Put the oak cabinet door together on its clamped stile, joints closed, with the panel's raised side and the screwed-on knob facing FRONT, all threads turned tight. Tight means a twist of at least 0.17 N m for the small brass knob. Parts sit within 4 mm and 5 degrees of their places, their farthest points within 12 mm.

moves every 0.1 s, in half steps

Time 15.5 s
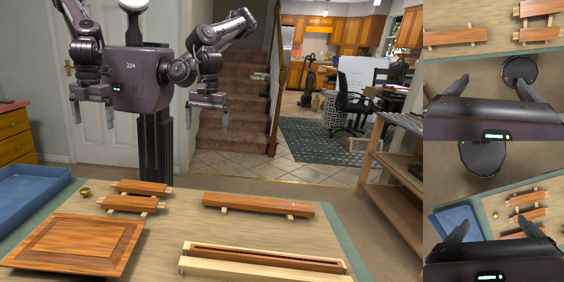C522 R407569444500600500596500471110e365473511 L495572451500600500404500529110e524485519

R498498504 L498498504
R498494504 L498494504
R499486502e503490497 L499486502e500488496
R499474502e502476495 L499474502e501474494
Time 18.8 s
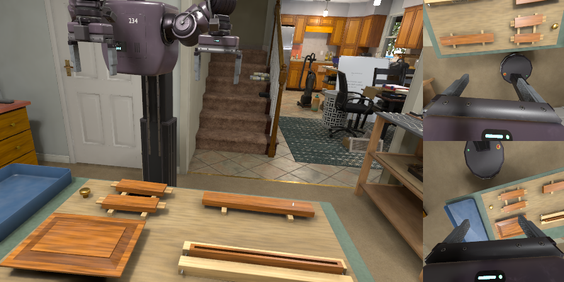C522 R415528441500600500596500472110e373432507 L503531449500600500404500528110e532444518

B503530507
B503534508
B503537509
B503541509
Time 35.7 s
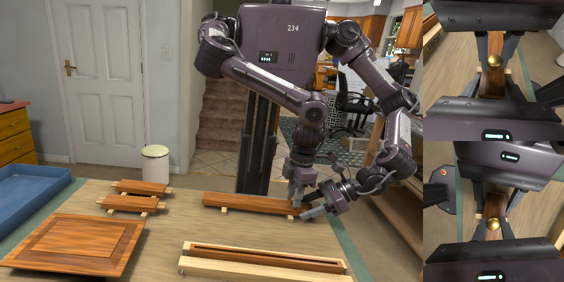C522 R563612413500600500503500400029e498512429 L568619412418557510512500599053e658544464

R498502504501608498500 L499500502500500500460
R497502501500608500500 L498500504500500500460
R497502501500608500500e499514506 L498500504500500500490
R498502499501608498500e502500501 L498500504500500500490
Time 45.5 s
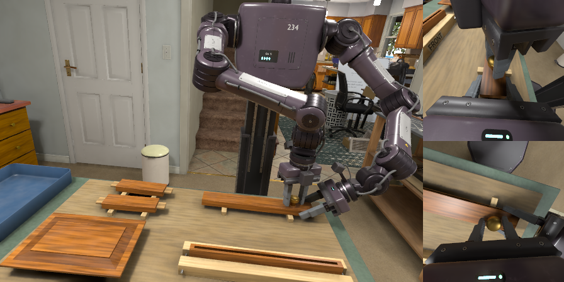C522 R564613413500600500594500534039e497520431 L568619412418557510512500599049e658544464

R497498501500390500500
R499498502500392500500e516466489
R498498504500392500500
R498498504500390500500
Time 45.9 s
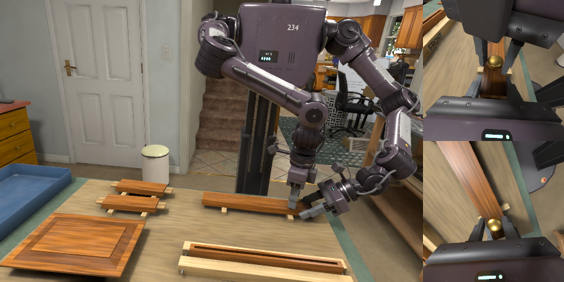C522 R564613413500600500537500593039e499511429 L568619412418557510512500599049e658544464

R499498502500392500500
R497498501500392500500
R497500503500392500500
R498500504500392500500
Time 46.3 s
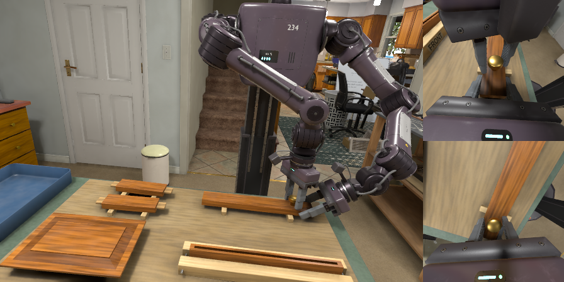C522 R563613413500600500456500590039e502505428 L568619412418557510512500599049e658544464

R499498502500392500500e523464497
R499498502500392500500
R499498502500390500500
R499498502500390500500e515482500
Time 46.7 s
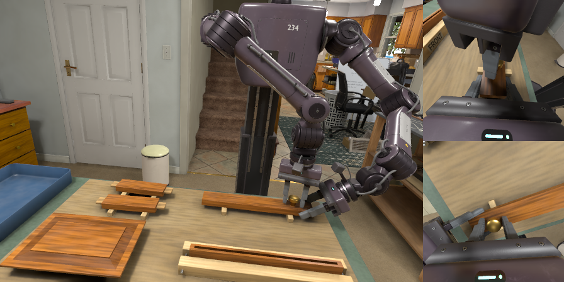C522 R564613413500600500404500527039e507497427 L568619412418557510512500599049e658544464

R497498501500392500500e500498500 Le494502495
R497498503500392500500e500502500
R497498501500392500500e504498502
R498500504500392500500e499504502
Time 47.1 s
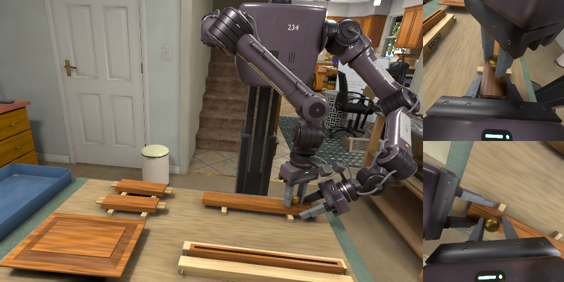C522 R563613413499600500416500446039e507496427 L568619412418557510512500599049e658544464

R499498502501392498500e498506499
R497498501500392500500e500504500
R497498501500392500500e504500500
R499498502500390500500e509496500
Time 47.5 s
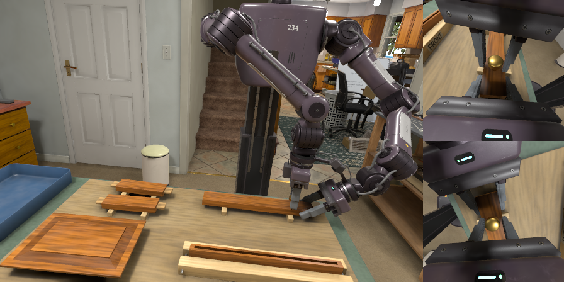C522 R563613413500600500483500401039e507496427 L568619412418557510512500599049e658544464

R499498502500390500500e506498501
R498500504500392500484e500508500
R497500503500392500500e504500500
R497498501500398500500e506496501
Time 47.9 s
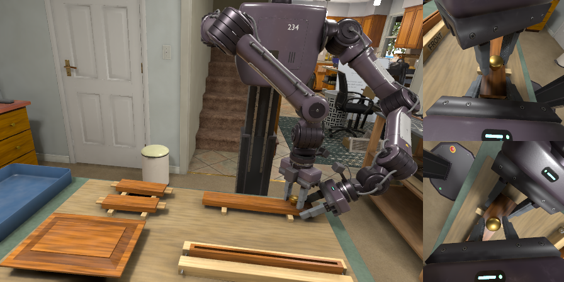C522 R563613413500600500562500422039e508495427 L568619412418557510512500599049e658544464

R499498502500438500500
R497500501500480500500
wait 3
R497500501500500500504
hold
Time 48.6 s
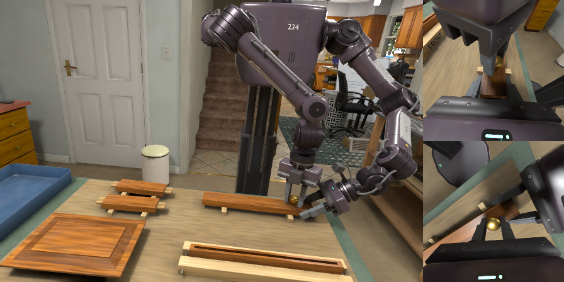C522 R564613413500600500581500442030e508495427 L568619412418557510512500599049e657544464

hold
R497500501500548500500
R497500501500594500500
R497500501500608500500
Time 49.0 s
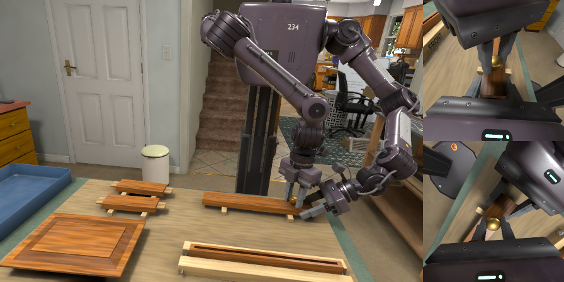C522 R563613413500600500548500412030e506498427 L568619412418557510512500599049e657544464

R499500502498610499500
R500500500498610499500
R500500500501610498500
R500500500499610497500
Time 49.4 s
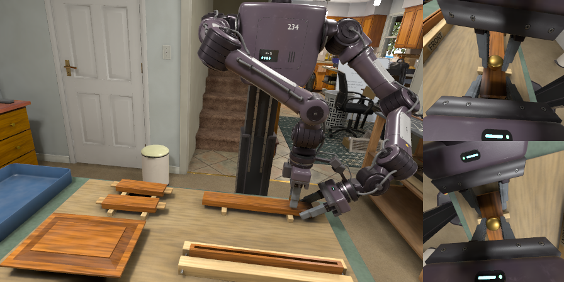C522 R563613413500600500466500406030e501507428 L568619412418557510512500599049e657544464

R498500499498610499500
R499500497500608500500
R499500497498610499500
R497500497498610499500
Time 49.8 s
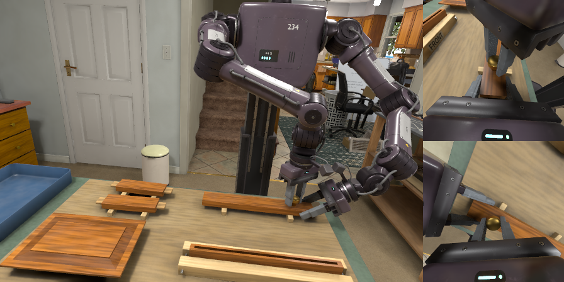C522 R564613414500600500407500462030e498515430 L568619412418557509512500599049e657544464

R497500497498610499500
R496500498498610499500e499512502 L498500505500502500500
R496500498500608500500e503502499
R495500498500608500500e503500499
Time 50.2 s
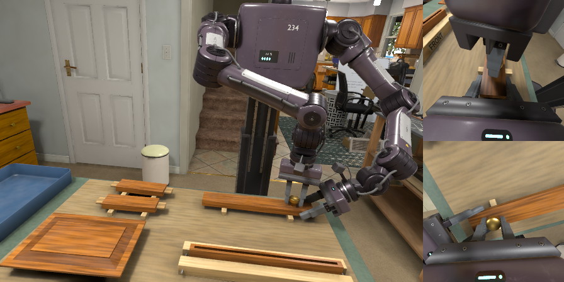C522 R564613413501600501410500543030e497518431 L568619412419557509512500599049e657544464

R495500498497610501500e503498499
R494500499499610502500e504504502
R494500499499610502500e504502502
R494500499499610502500e502500501
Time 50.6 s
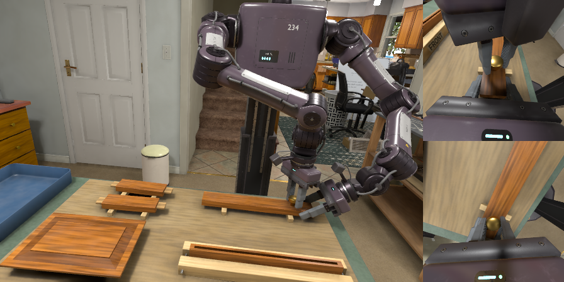C522 R564613413500600500472500596030e497519431 L568619412419557510512500599049e657544464

R494500499499608502500e504500500
R493500501500608500500e503498499
R493500501500610500500e502502501
R493500501499610502500e504500500
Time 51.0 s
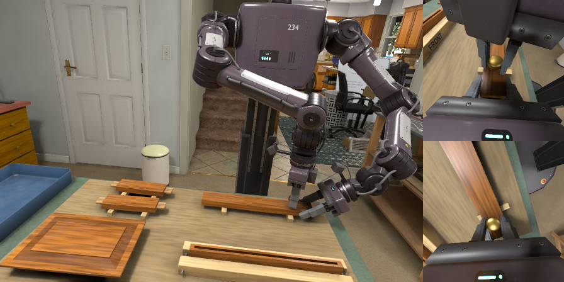C522 R564613413501600500553500585030e496519431 L568619412419557510512500599049e657544464

R494500504500608500500e504502500
R494500504500608500500e502504501
R496500505502610501510
R496500505500608500509e499522508
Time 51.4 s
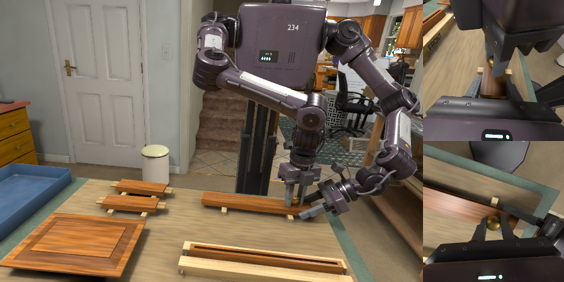C522 R564613413500600500598500517030e496521432 L568619412419557510512500599049e657544464

R497500503500600500500
R498500504500562500500
R498500504500514500500
R499500502500456500500
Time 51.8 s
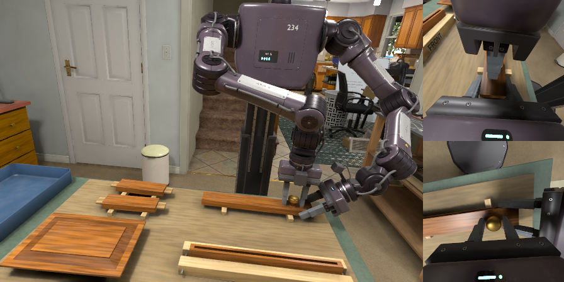C522 R563613413500600500599500487040e496524433 L568619412419557510512500599049e657544464

R499498502500412500500e507474490
R501498503500394500500
R501498503500390500500
R499498502500390500500e509468489
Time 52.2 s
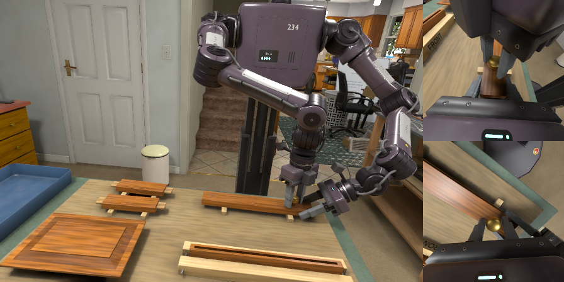C522 R564613413500600500578500562039e497518431 L568619412418557510512500599049e657544464

R497498501500392500500
R497498501500392500500
R498498504500392500500e513464490
R498498504500392500500
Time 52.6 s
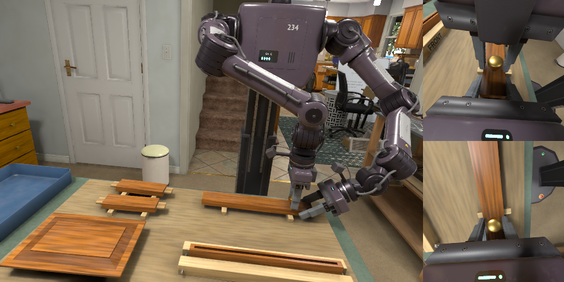C522 R563613413500600500507500600039e499510429 L568619412418557510512500599049e657544464

R499498502500392500500
R499498502500390500500
R499498502500390500500e524462495
R497498501500392500500
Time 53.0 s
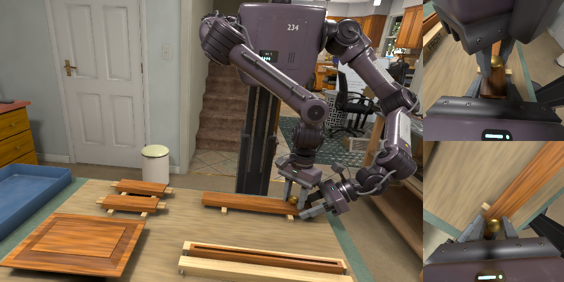C522 R564613413500600500430500571039e503503427 L568619412419557510512500599049e657544464

R497498501500392500500
R499500502500392500500
R499498502500392500500e518484499
R497498501500392500500e506494501
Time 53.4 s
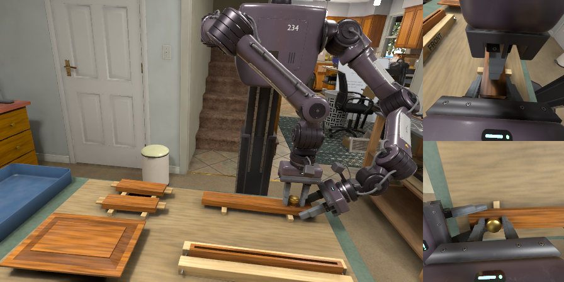C522 R564613413499600500400499496039e508496427 L568619412418557510512500599049e657544464

R498498504500392500500e500504500
R498498504500390500500e497506501
R498500504501392498500e498506499
R497500501501392498500e503500499
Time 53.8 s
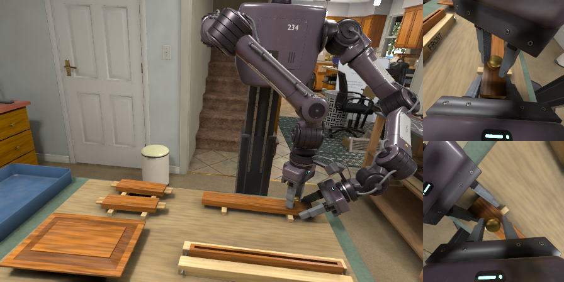C522 R563613413500600500436500423039e507497427 L568619412419557510512500599049e657544464

R497500501500390500500e506498501
R499498502500392500500e504502500
R499498502500392500500e500508500
R499498502500392500500e497506501
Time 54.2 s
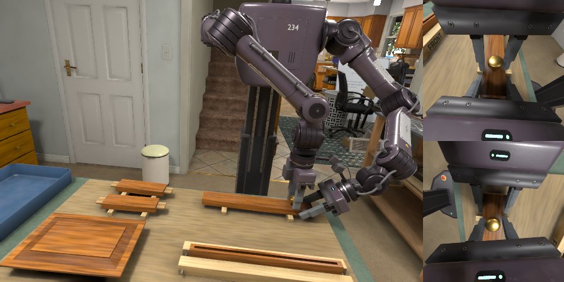C522 R564613413500600500514500401039e507497427 L568619412419557510512500599049e657544464

R497498501500392500483e506496501
R498498504500390500500e508492501
R499498502500398500500
R499500502500438500500
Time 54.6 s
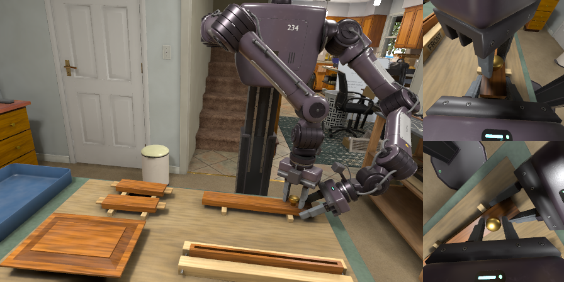C522 R564613413499600500579500439036e509494427 L568619412419557510512500599049e658544464

hold
hold
R499498502501500498500
hold
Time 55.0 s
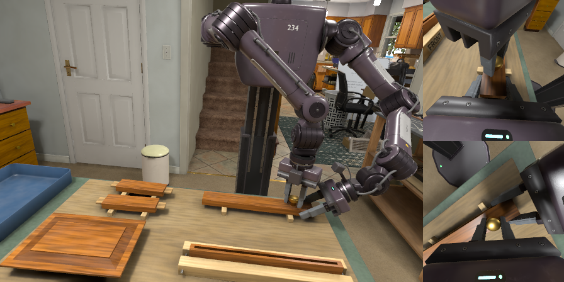C522 R563613413500600500581500442030e510493427 L568619412419557510512500599049e658544464

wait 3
R499500502
hold
hold
R499502502498546499500
R499502502498592499500
R499502502500608500500
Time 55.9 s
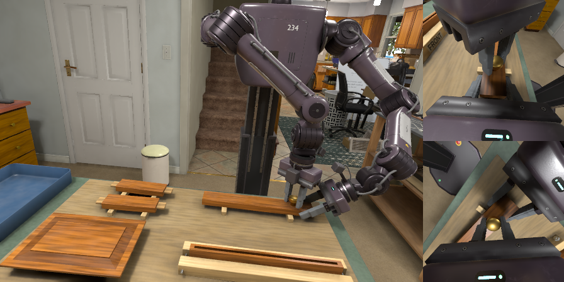C522 R563613413500600500557500418030e507497427 L568619412419557510512500599049e658544464

R499502502498610499500
R500502500498610499500
R500502500499612497500
R500502500498612499500
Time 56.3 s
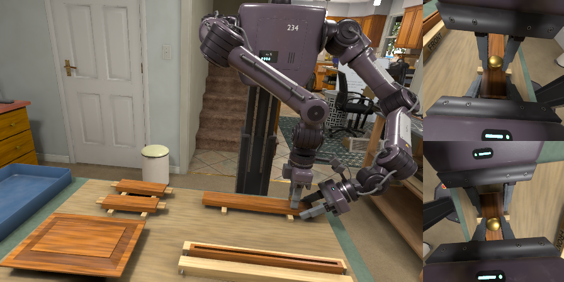C522 R563613413500600500477500403030e502505428 L568619412418557510512500599049e658544464

R501502498498610499500
R499502497498610499500
R499502497498610499500
R499502497498612499500
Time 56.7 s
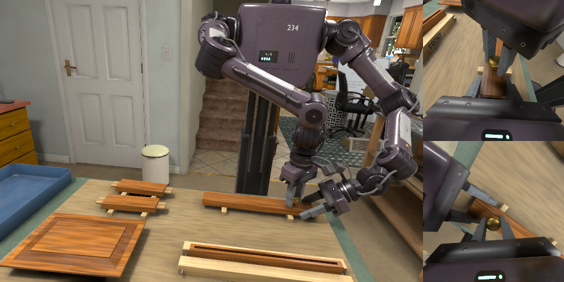C522 R564613414500600500412500452029e499513429 L568619412418557510512500599049e658544464

R497502497498612499500
R497502497498610499500
R495502498500610500500e498514505
R495502498500610500500e502504501
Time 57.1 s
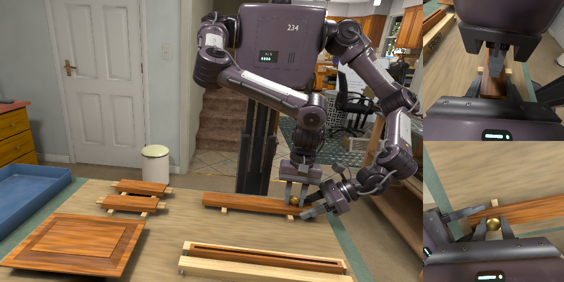C522 R564613414500600501406500533030e497519431 L568619412419557510512500599049e657544464

R495502498499612502500e502502501
R495502498499612502500e502500501
R492502499499610502500e502502501
R492502499499610502500e502500501
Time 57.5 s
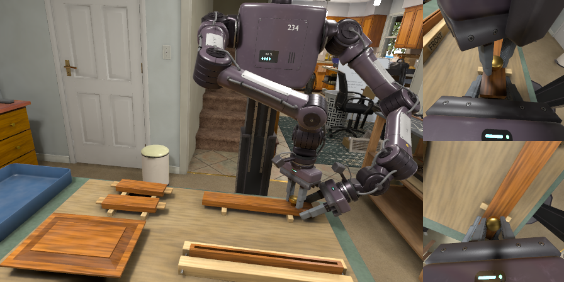C522 R564613413501600500461500592029e497520431 L568619412419557510512500599049e657544464

R492502499499610502500e502502501
R491502500499610502500e502502501
R493502501500610500500e503498499
R492502503500610500500e502504501
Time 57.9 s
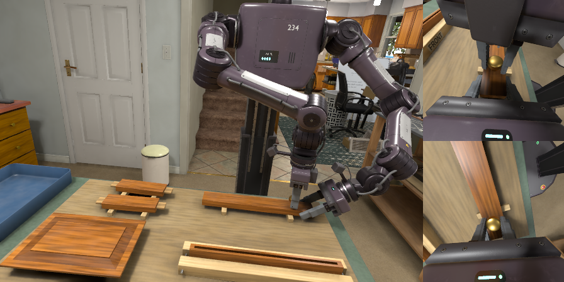C522 R564613413501600500543500590030e497519431 L568619412419557510512500599049e657544464

R492502503502610501500e502502501
R494502504502610501500
R494502504500610500510e500522509
R494502504500610500509
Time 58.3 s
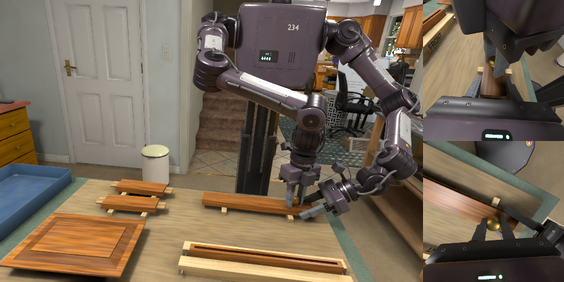C522 R564613413500600499596500529030e496522432 L568619412419557510512500599049e657544464

R496502505502602501500
R496502505500564500500
R496502505500524500500
R497500503
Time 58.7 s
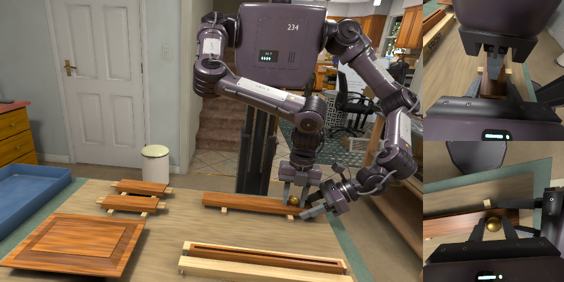C522 R564614413500600500598500479039e496526434 L568619412419557510512500599049e657544464

hold
hold
hold
R498498504500452500500
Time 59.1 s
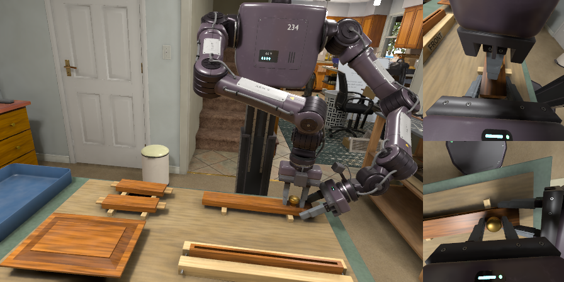C522 R564614413500600500599500484039e496526434 L568619412419557510512500599049e657544464

R499498502500406500500e504472486
R499498502500392500500
R497498501500392500500
R499498502500392500500e509468489
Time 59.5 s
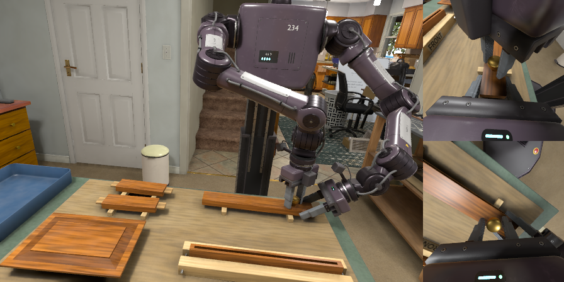C522 R563614413500600500579500562039e497520432 L568619412419557510512500599049e658544464

R499498502500392500500
R498498504500390500500
R497500503500392500500e511464490
R497500501500392500500
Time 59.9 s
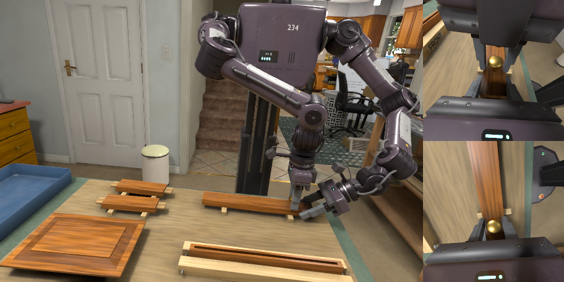C522 R563614413500600500507500600039e499513429 L568619412419557510512500599049e658544464

R499498502500390500500
R498498504500392500500
R499498502500392500500
R499498502500392500500e524462495
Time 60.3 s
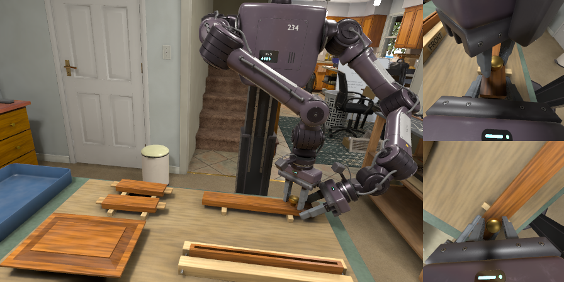C522 R564614413500600500430500571039e502506428 L568619412419557510512500599049e658544464

R497498501500392500500
R499498502500392500500
R497498501500392500500
R497498501500390500500e513484501
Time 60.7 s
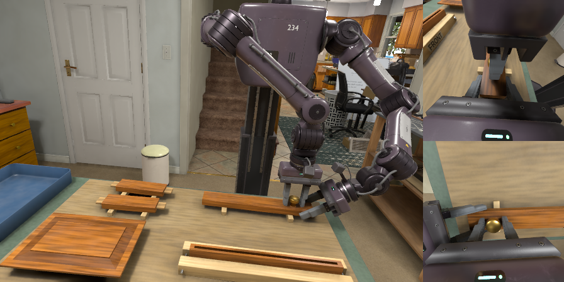C522 R564614413499600500400499496039e507497427 L568619412419557510512500599049e658544464

R498498504500392500500e502500501
R498500504500392500500e500508500
R497500501500390500500e497506501
R497498501501392498500e500498500
